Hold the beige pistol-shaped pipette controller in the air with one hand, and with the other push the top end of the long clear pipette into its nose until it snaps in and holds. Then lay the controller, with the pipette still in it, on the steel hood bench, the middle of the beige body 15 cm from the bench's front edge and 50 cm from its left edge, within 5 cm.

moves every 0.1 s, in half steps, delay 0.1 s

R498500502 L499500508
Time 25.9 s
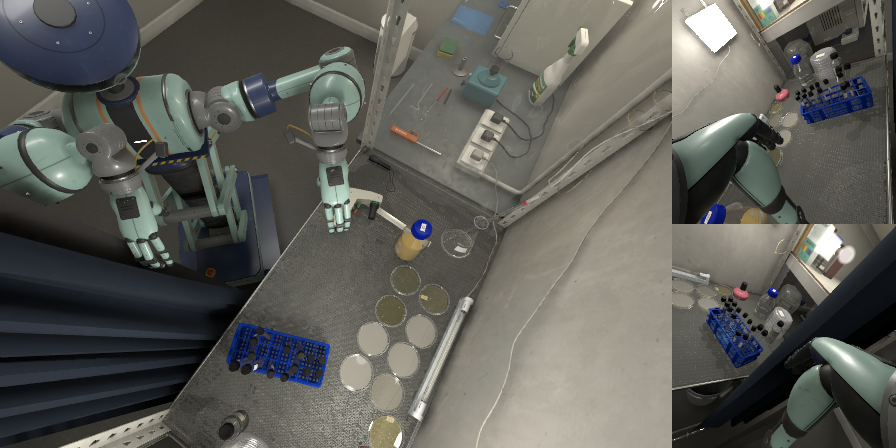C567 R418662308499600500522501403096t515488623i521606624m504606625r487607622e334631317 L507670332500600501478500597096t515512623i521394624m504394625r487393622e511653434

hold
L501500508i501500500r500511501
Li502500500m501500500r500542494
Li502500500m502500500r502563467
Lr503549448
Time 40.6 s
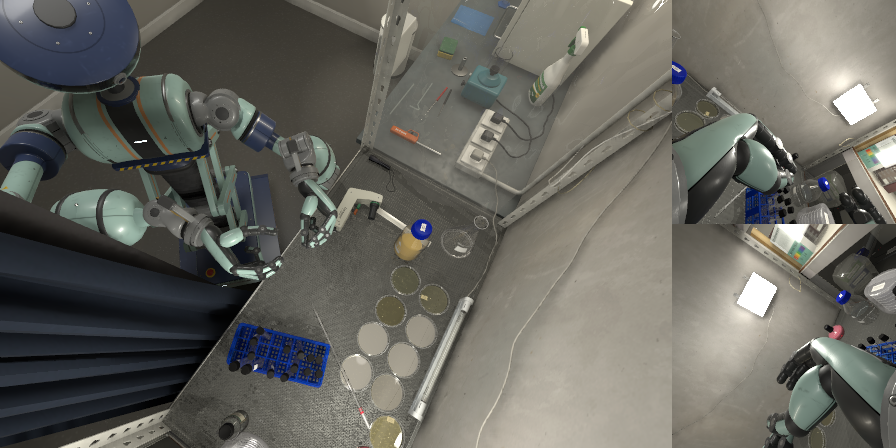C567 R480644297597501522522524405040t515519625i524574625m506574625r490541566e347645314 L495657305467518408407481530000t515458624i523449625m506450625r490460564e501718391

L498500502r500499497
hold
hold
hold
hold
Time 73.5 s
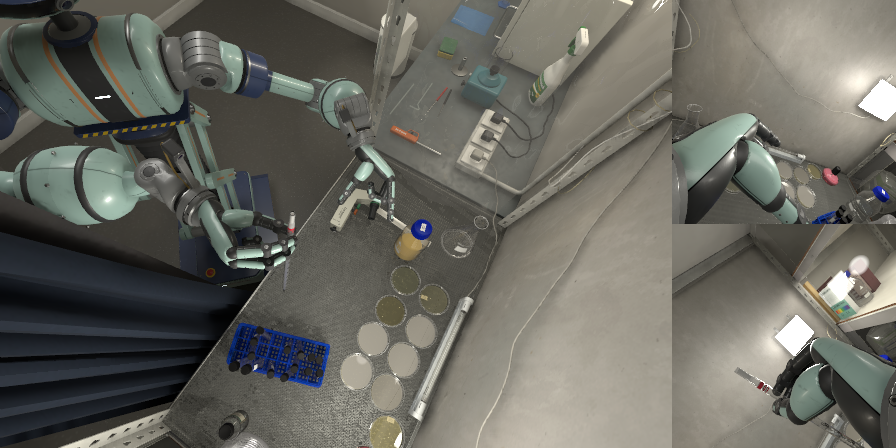C567 R490611290599515507509491401003t515537624i523555625m506555625r490543556e359611317 L528655326470552420406496533070t516511624i515395624m506456574r490460566e500682436

L535548547533504485500
L527552548533504485500
L521556548533504485500
L511560549533502487500e506478520
L505564550533502487500e504478522
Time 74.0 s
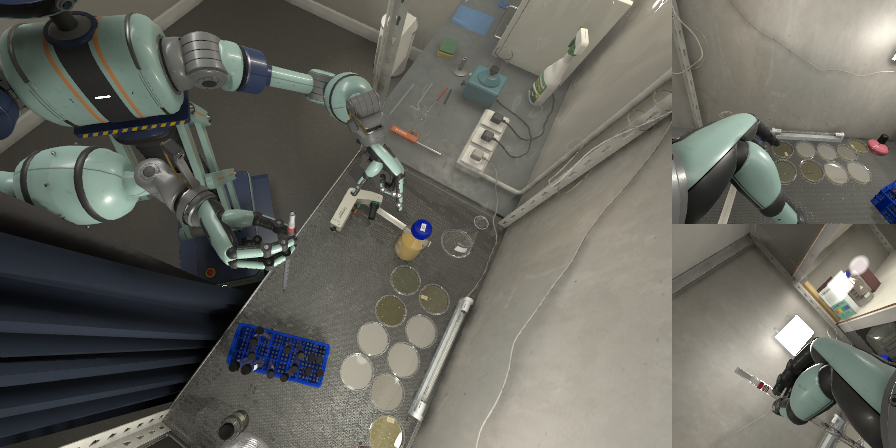C567 R490611290599515507509491401003t515537624i523555625m506555625r490543556e359611317 L536671339477577441407499536072t515512623i515394624m506456574r490460566e499679443

L499568550531504487500
L495570549531504487500
L495570549533504489500
L495572549533504489500
L495572549533504487500
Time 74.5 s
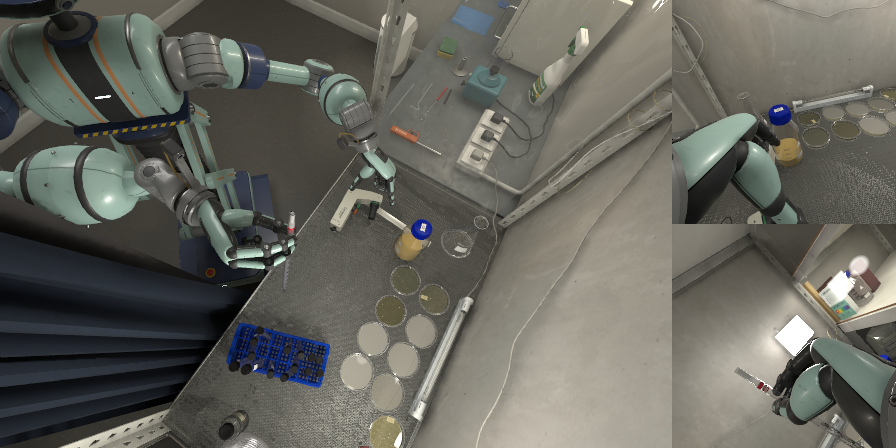C567 R490611290599515507509491401003t515537624i523555625m506555625r490543556e359611317 L537691353486594468408499539072t515512623i515394624m506456574r490460566e495679452

L493570549533504487500e507478511
L492564545529504489500e511476507
L496556539525502491500
L497544530519502492500
L496532522516502494500
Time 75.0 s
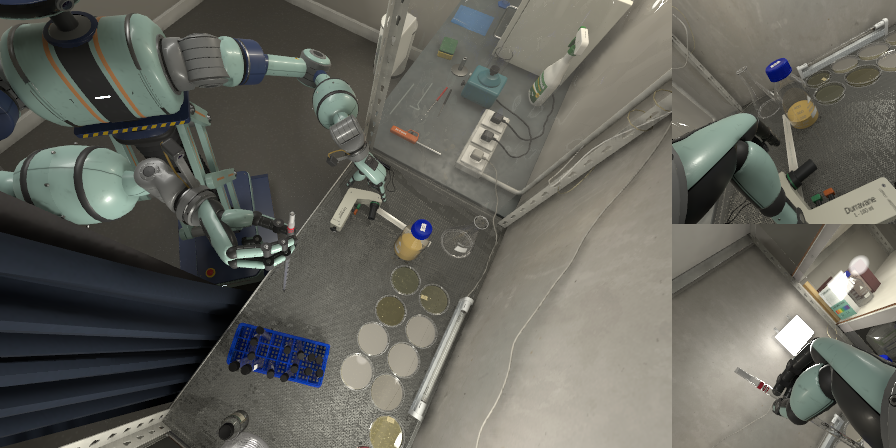C567 R490611290599515507509491401003t515537624i523555625m506555625r490543556e359611317 L536709366496600495409498541072t515512623i515394624m506456574r490460566e492677459

L497518514510502497500
L499506506
hold
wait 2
Lt500503499i501496499m500499505r500500501
Lt499511495i503488494m499490522r499500513
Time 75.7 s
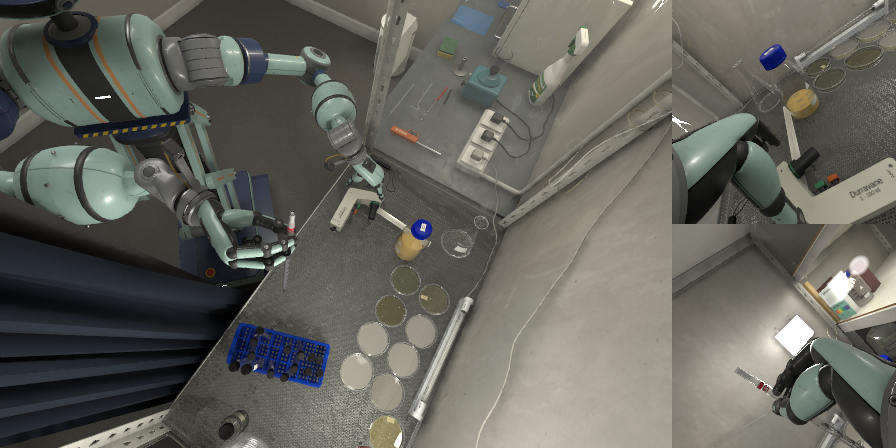C567 R490611290599515507509491401003t515537624i523555625m506555625r490543556e359611317 L536712368498600501409498542072t515512623i515394624m506456574r490460566e492676460

Lt499517490i504483490m497455540r497475542
Lt502518487i505480486m498423529r497438546
Lt501513489m500427507r498413519
Lt500507493i502490490m500458492
Lt498503497i501497496r501470489
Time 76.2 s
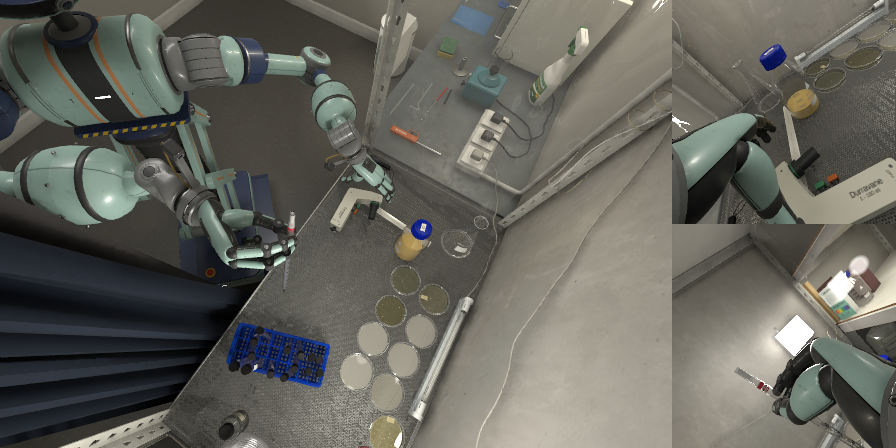C567 R490611290599515507509491401003t515537624i523555625m506555625r490543556e359611317 L536712368498600501409498542096t516535608i521372610m504377612r487386613e492676460

L498500504m499496498r501492495
L498502504t500499501i500505504m499501502r500501501
L498518502t501495504i500505504m500504504r500504504
L496536502t501494504i500504502m500502501r500505505
L496546502t500499500i500502501m500502501r500500501
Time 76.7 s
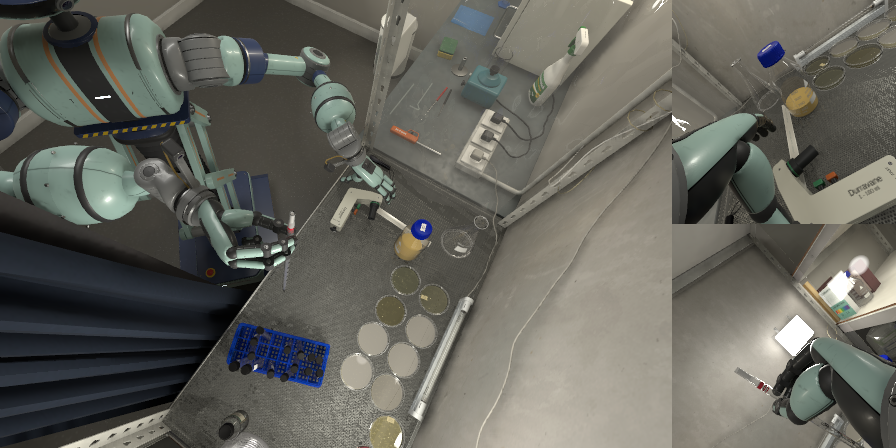C567 R490611290599515507509491401003t515537624i523555625m506555625r490543556e359611317 L535715368498600501409498542096t515533609i521374611m504373611r488373608e491676460

L498548502t500499502i500502502m500503503r500502501e510502483
L498546500t500496502i500502501m500503501
L498540502t501484509i499510505m500507502
L498536502t500500501i500500501m500501501
L498530502t500499501i500500501m500500501
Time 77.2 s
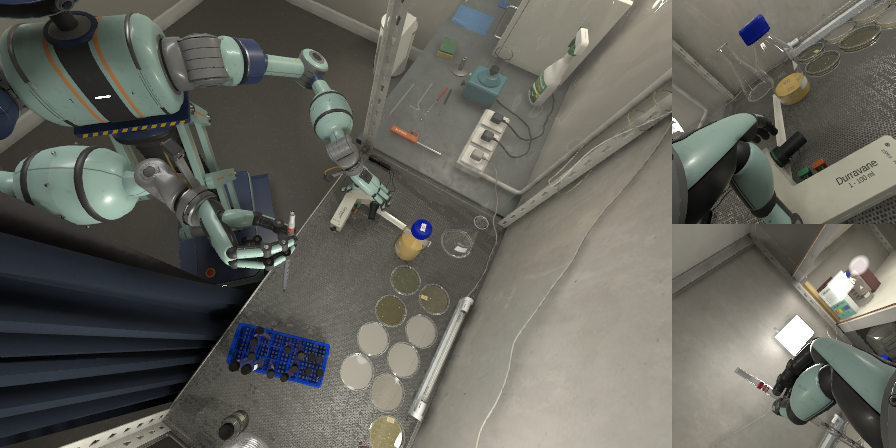C567 R490611290599515507509491401003t515537624i523555625m506555625r490543556e359611317 L535727368498600501409498542096t515523616i521382615m504379613r488376610e489679461

L500516502t500493504i500504502m500503502r500505504
L498504502t500504498i500498499m500499500r500500501
Lt500506496r500499499
Lt500508495i500498500m500499501r500501501
Lt500503498i500505504m500504504r500505504
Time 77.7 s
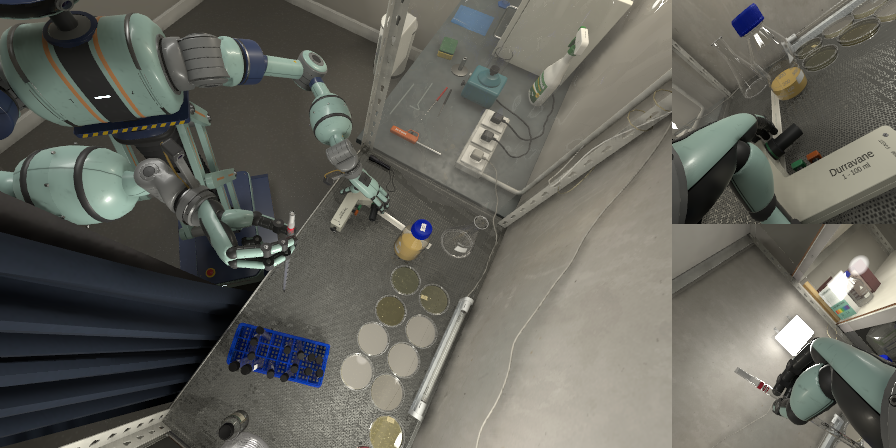C567 R490611290599515507509491401003t515537624i523555625m506555625r490543556e359611317 L535731368498600501409498542096t515529613i521378614m504377614r488377611e489680460

Li500506504m500505504
Li500507504m500506504r500506504
Li500506504m500506504r500506504
Li500505503m500506503r500506503
Li500505503m500506503r500500499
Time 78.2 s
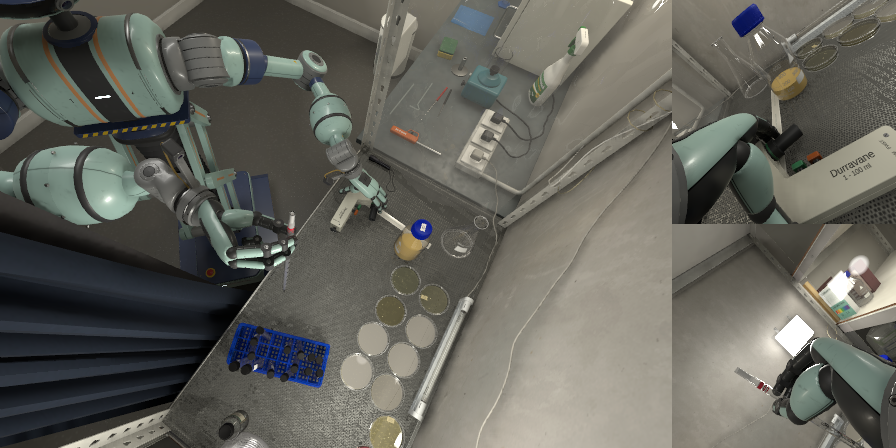C567 R490611290599515507509491401003t515537624i523555625m506555625r490543556e359611317 L535731368498600501409498542096t515531612i521387620m504385621r488385617e489680460

Li500506503m500505503r500498499
Li500505503m500505503
Li500501500m500505502
Lm500505501
Lm500505500
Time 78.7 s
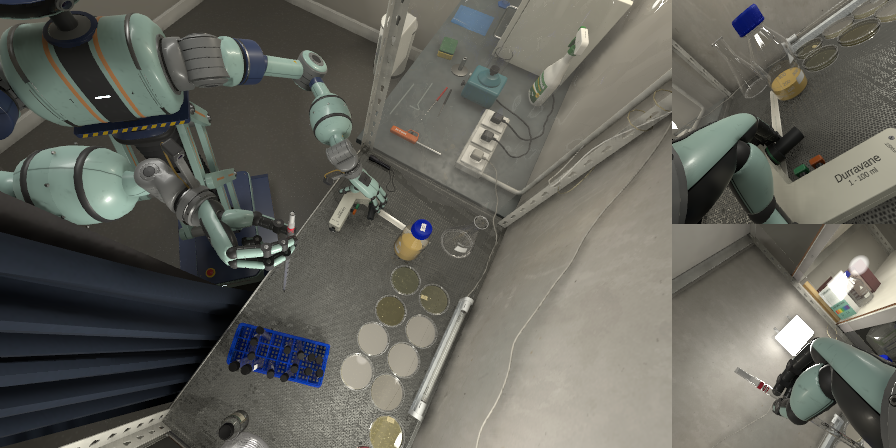C567 R490611290599515507509491401003t515537624i523555625m506555625r490543556e359611317 L535731368498600501409498542096t515531612i521392623m504393625r488384617e489680460

Lm500501501
Lt500494504i500505502m500502501r500502501
hold
Lm500503500r500502501
Lt500497501m500504500r500502501
Li500506502m500505500
Lt499498501i500508503m500506501r500502501
Ri499492497
Lt498497502i500509503m500507501r500502501
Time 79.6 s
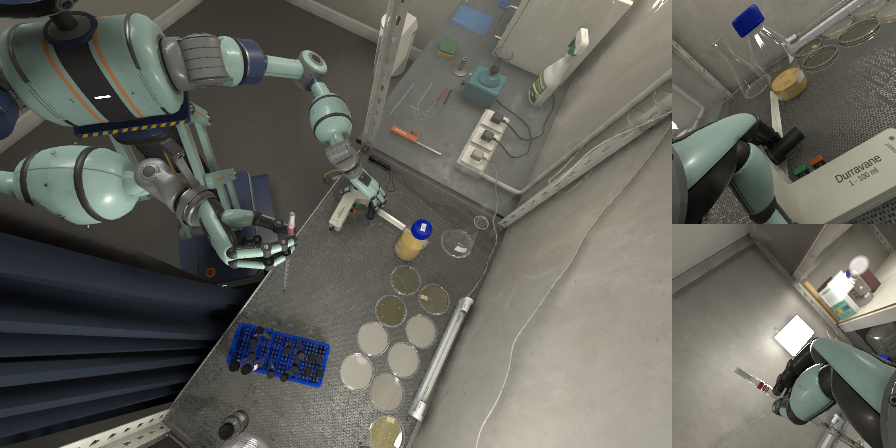C567 R490611290599515507509491401003t515537624i523555625m506555625r490543556e359611317 L535730368498600501409498542096t516526615i521394624m504394625r488387618e488680460

hold
Lt499496501i500511503m500508501r500502501
hold
Lt499496501i500513503m500509501r500502501
L500498502t498496502i500514504m500510501
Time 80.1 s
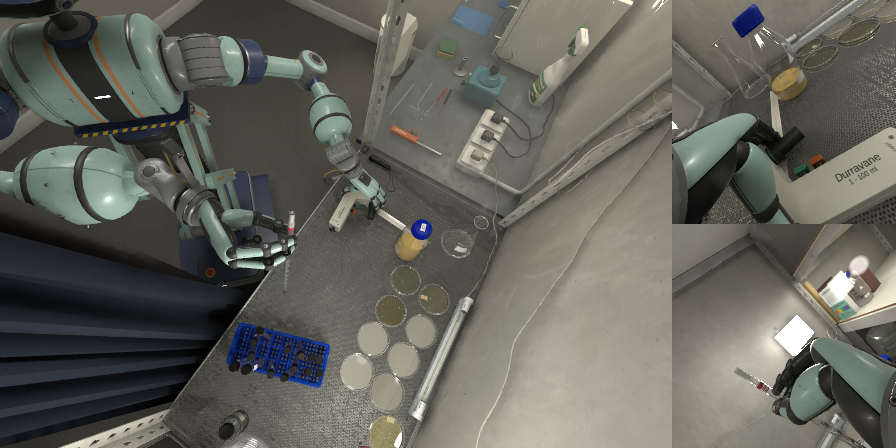C567 R490611290599515507509491401003t515537624i524554625m506555625r490543556e359611317 L535730368498600501409498542096t516524616i521394624m504394625r488390620e488680460

L498488502
L498474502t497494502i500515504m500511501r500502501
L500460500
L500452496t497493502i499517504m501512501r500503501e532480477
L499450488t497493502i499517504m501513501r500504501
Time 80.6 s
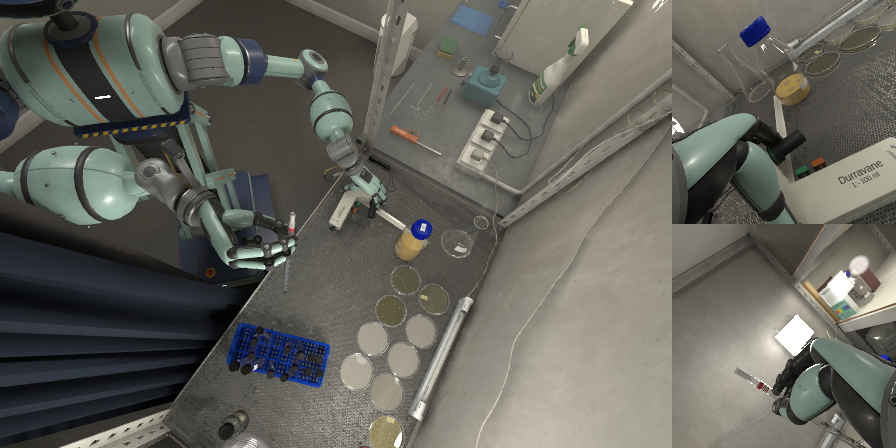C567 R490611290599515507509491401003t515537624i524554625m506555625r490543556e359611317 L535724368498600501409498542096t516522617i521395624m504394625r488391621e489679461

L498456482
L498468484t496492503i499519504m501514501r500504501
L499476490
L498486496t496490503i499520504m501515501
Lt497488504
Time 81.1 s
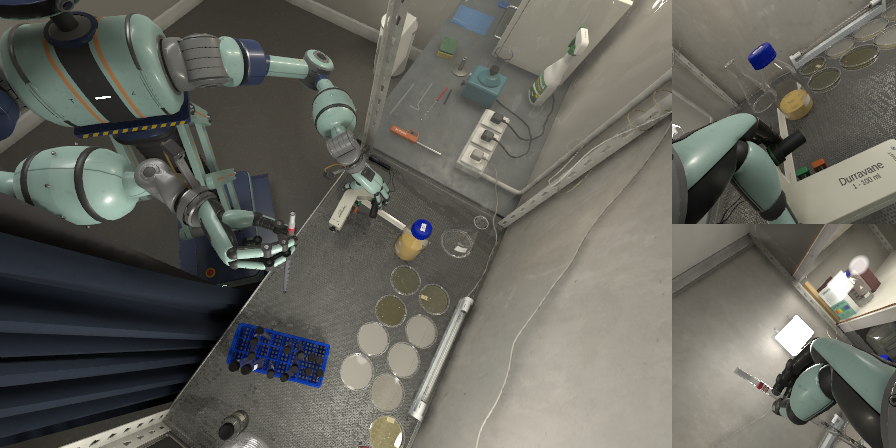C567 R490611290599515507509491401003t515537624i524554625m506555625r490543556e359611317 L535716364498600501409498542096t515524617i521396625m504395625r488392621e494676457

hold
Lt497486504i499521504m501515501r500504501
hold
Lt497485505i499522504m501516501r500505502
Lt497485505i499524504m501517501
hold
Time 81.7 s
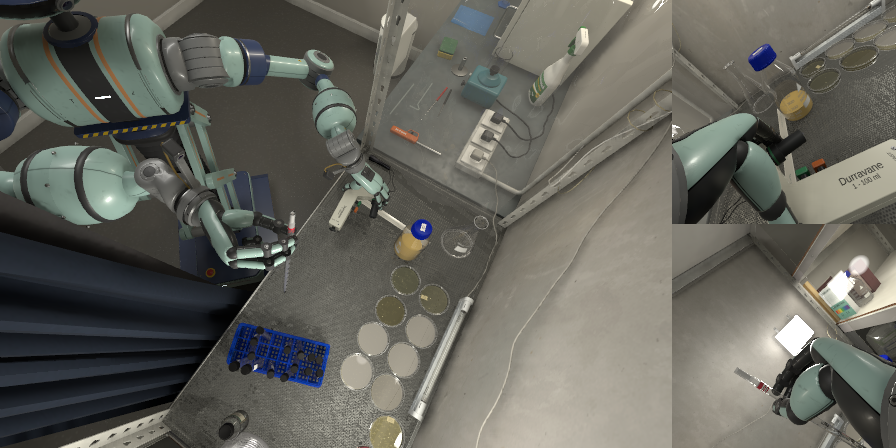C567 R490611290599515507509491401003t515537624i524554625m506555625r490543556e359611317 L535716363498600501409498542096t515523617i521396625m504395625r488392621e494676457

L498498502t497483505i499525504m501518501r500507502
Lt497481505i499526504
hold
Lt496479505i499528504m501520501r501508502
Lt496478506i499529504r501509502
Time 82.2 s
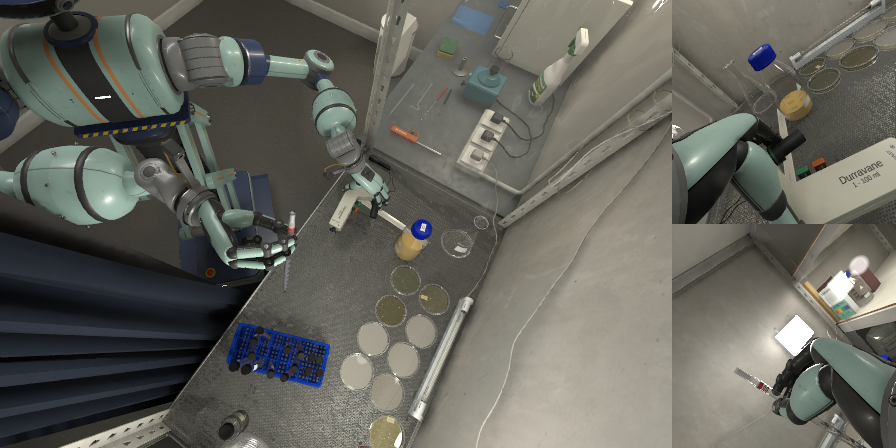C567 R490611290599515507509491401003t515537624i524554625m506555625r490543556e359611317 L535716363498600501409498542096t516523618i521395625m504394625r487392621e494676457

L500492496498502498500
L500482482495502492500t496476506i499530504m501521501
L501472466492502485500
L503462451488502479500
Ri497491497 L504454441485504475500e541476448
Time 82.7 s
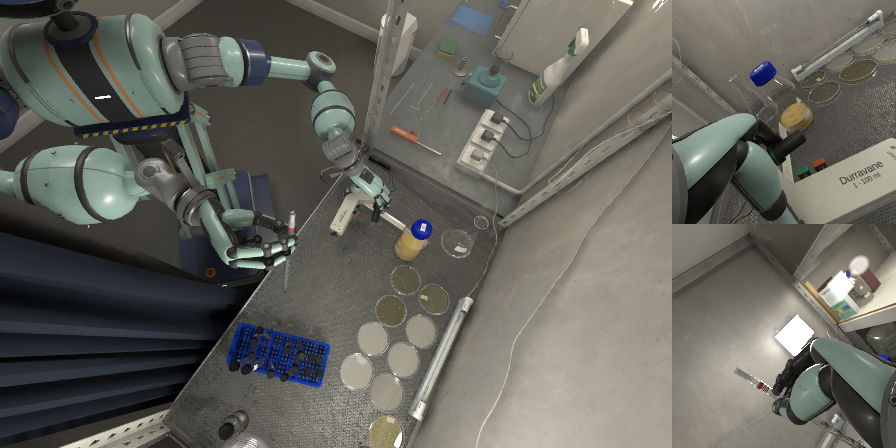C567 R490611290599515507509491401003t515537624i524554625m506555625r490543556e359611317 L536712357507600497410507543096t516523618i521396625m504395626r488393621e496676455

L505446431485504471500
L505444427483504470500
L507442425483504470500
L507444427483504470500
L507444431483504470500t496475507i499531504m502522501r501509502
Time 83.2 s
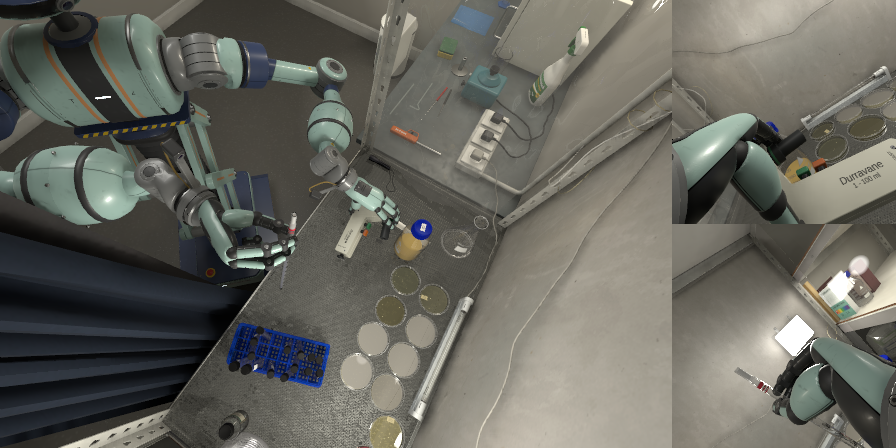C567 R490611290599515507509491401003t515537624i523555626m506555625r490543556e359611317 L539697336534592482418538543096t516523618i521396625m504395626r488393621e504671443

L507444431485504469500
L509444431485504467500r501511503
L509444429483506468500
L509446425483506470500
L506446423483506470500t496473507i498529503m501519500r500508502
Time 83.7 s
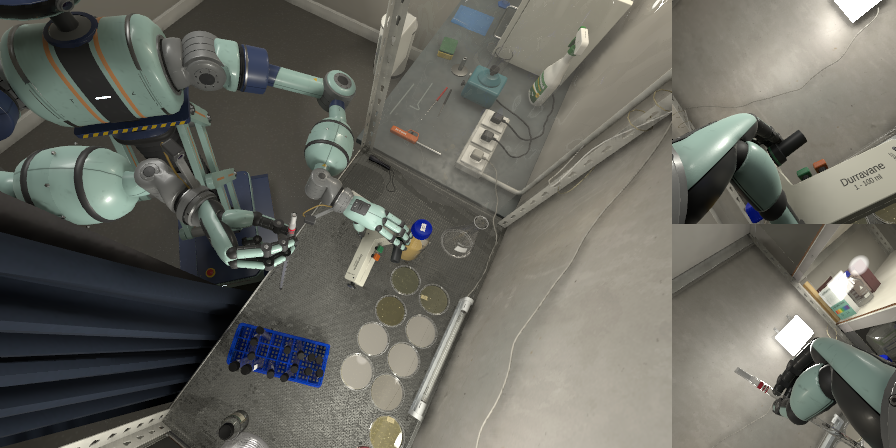C567 R490611290599515507509491401003t515537624i523555626m506555625r490543556e359611317 L543682314559574468436567538096t516526617i522397625m504396626r488394622e510667427

L504446423483506468500
L505446425483506468500
L505444427485506469500e475534408
L501438432489508469500e479518414
L496430438495510466500t495474506i499531504m502522501r501510502e482506421
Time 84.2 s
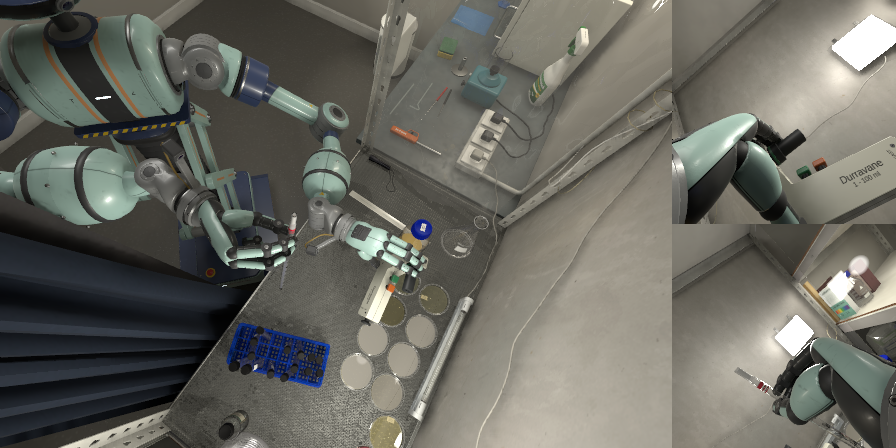C567 R490611290599515507509491401003t515537624i523555626m506555625r490543556e359611317 L546667292576548456461587530096t517524618i521396625m504394626r488393622e505678408

L489422455501510468500e492492439
L481414474509512469500
L475414494517512472500
L469416511522512478500
L468418521526512481500
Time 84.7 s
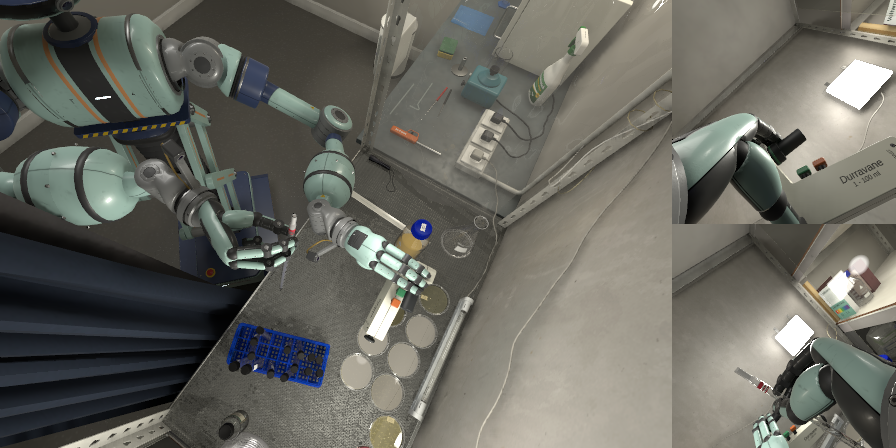C567 R490611290599515507509491401003t515537624i523555626m506555625r490543556e359611317 L541645283582530451491591540096t517524618i521395625m505394626r488393621e507672400

L467420527528512483500
L465422530528510483500
L465422530528510483500e517440504
L467424529528510483500e512446499
L467422531528510483500
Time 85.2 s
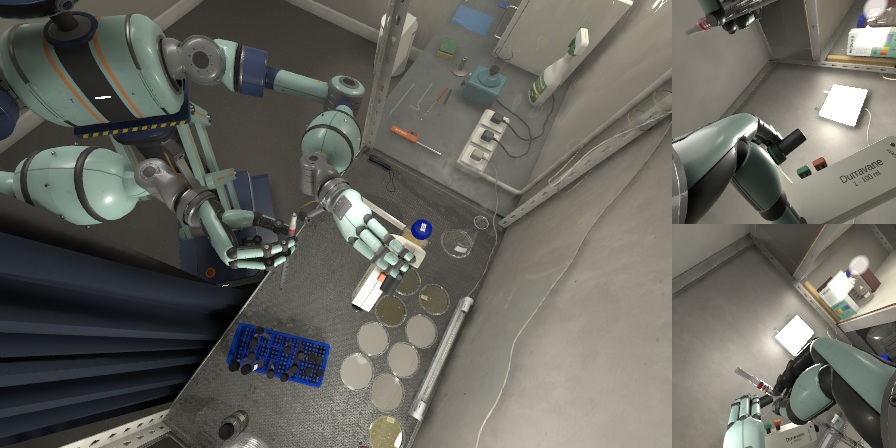C567 R490611290599515507509491401003t515537624i523555626m506555625r490543556e359611317 L532624289582529451511576564096t517524618i521395625m505394626r488393621e514653408

L465424530528510483500
L467422529528510483500
L465424530530510483500
L465424530530510483500
L465424530528510483500t493474506r502510503
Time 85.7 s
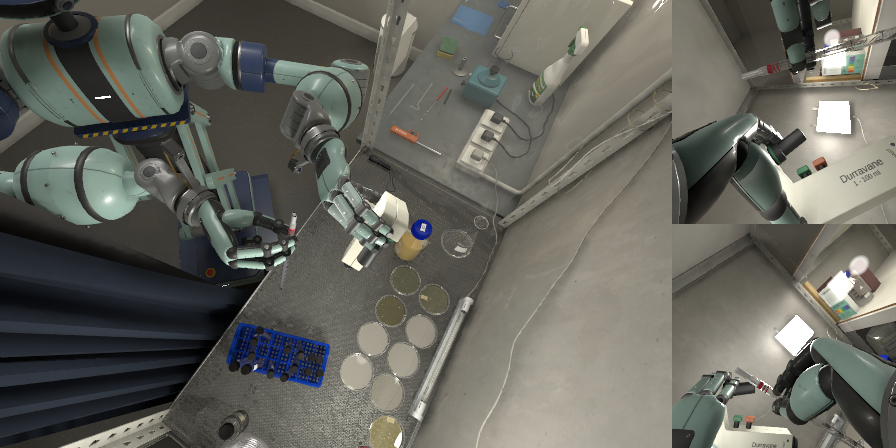C567 R490611290599515507509491401003t515537624i523555626m506555625r490543556e359611317 L523603296583529452528552581096t518524618i521395625m505394626r488393621e516641409

L465422530528510483500
R499496506500498500500 L465422530530510483500
R499488512502496502500 L465422528530510483500
R500480516502494504500 L465422528528510483500
R500478518505492506500 L465424530528510483500
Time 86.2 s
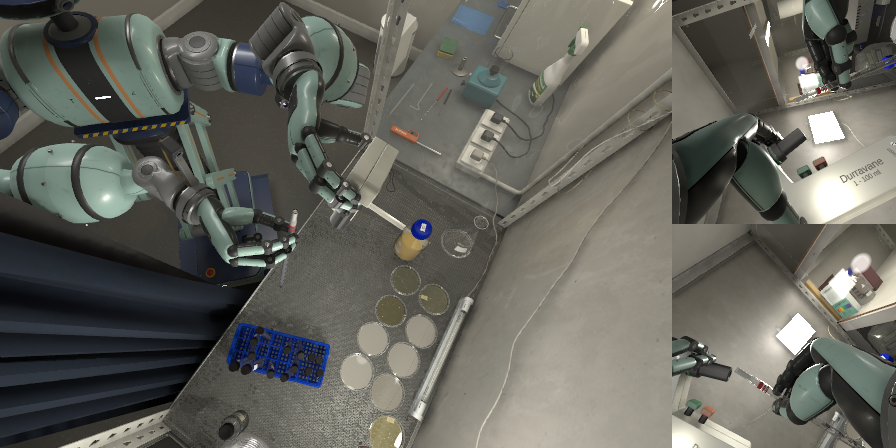C567 R491609291598516509511492401003t515537624i523555626m506555625r490543556e359610318 L514583303583530453542522588096t518524618i522395625m505394626r489392622e514632397

R500480518505492506500 L467430529526508483500
R500480516504494504500 L470438525523508486500
R500480516504494504500 L478450518517506490500
R502480518503492506500e509496507 L485464514513504493500
R502482518503494506500e511500507 L491478511508502495500i498532504m501522501r501512502
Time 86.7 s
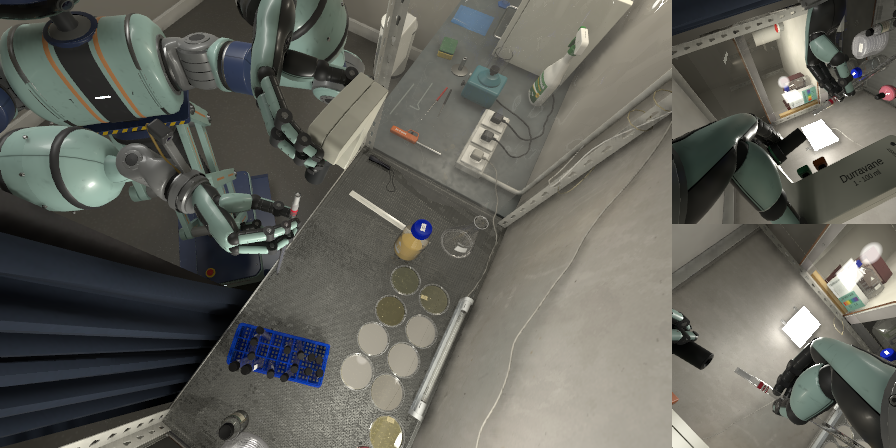C567 R491604295597519517518497402003t515537624i523555626m506555625r490543556e359603320 L507567308583530453550497587096t518524618i522395625m505394626r489392622e508617385

R504482518504494504500
R508484517 L498496504
R511486513500498502500
R509490511
R503496508
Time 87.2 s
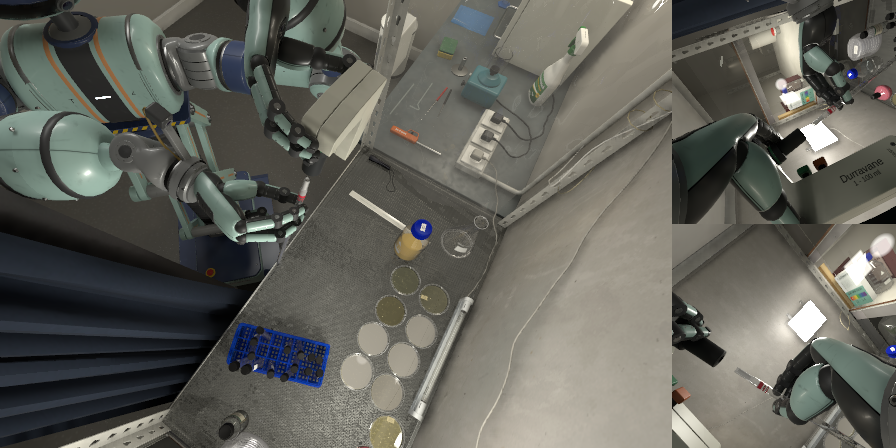C567 R494599298595522521522500402003t515537624i523555626m506555625r490543556e361599324 L506565309583530453550494586096t518524618i522395625m505394626r489393621e507614383

hold
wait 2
L498498504
hold
L499498506
hold
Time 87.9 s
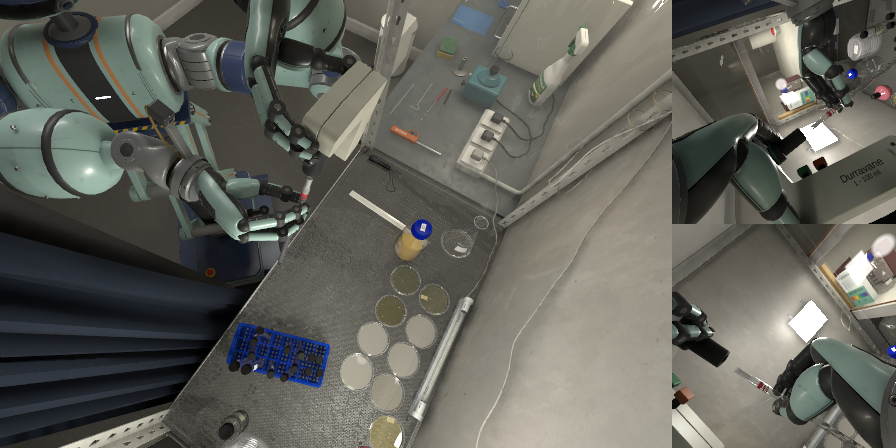C567 R495599298595522521522500402003t515537624i523555626m506555625r490543556e362599325 L506565309583530453550495586096t518524618i522395625m505394626r489393621e507614383

hold
hold
Rt501515494i499490496 L498496504
hold
hold
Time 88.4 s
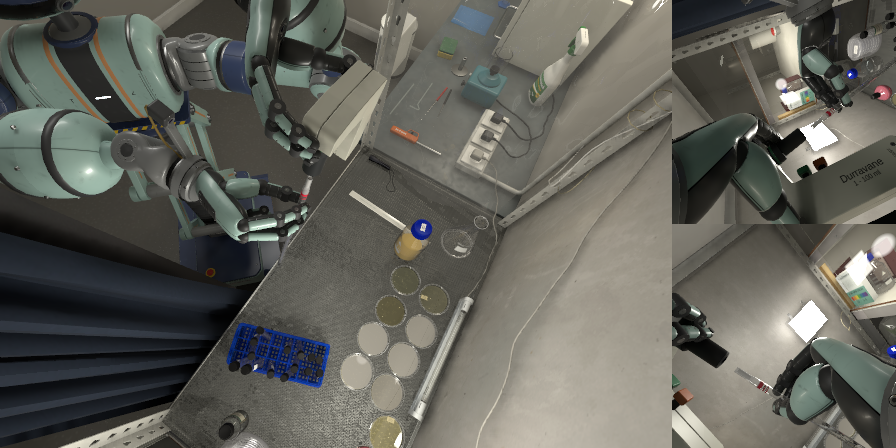C567 R495599298595522521522500402003t515537624i523555626m506555625r490543556e362599325 L506565309583530453550495586096t518524618i522395625m505394626r489393621e507614383

hold
hold
R497496508504500502500
R497494508506500503500
R497492508506502503500
